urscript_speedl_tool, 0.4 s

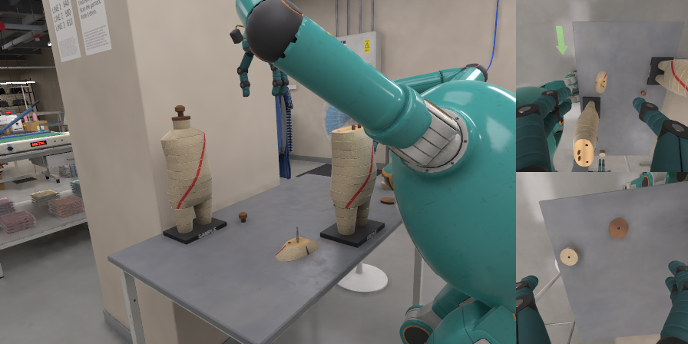R 472 292 1352, 0 100 -1, -71 0 -70, 126, tips 0 -94 132, 12 93 134, -12 93 134. L 8 11 841, 0 100 1, -71 0 70, 89, tips 0 54 146, 12 -52 147, -12 -53 147. Base. Camera 1195, -2 24 97, 100 7 0

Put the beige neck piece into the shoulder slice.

speedl(in_tool([-0.030, -0.187, 0.198, 0.01, 0.01, -0.06]), a=5) # right
rq_move(0) # right
set_thumb([0.000, 0.000, 0.000]) # right
set_index([0.000, 0.000, 0.000]) # right
set_middle([0.000, 0.000, 0.000]) # right
speedl(in_tool([0.000, 0.000, 0.000, 0.00, 0.00, 0.00]), a=5) # left
rq_move(73) # left
set_thumb([0.000, 0.000, 0.000]) # left
set_index([0.000, 0.000, 0.000]) # left
set_middle([0.000, 0.000, 0.000]) # left
set_base([0.000, 0.000, 0.000])
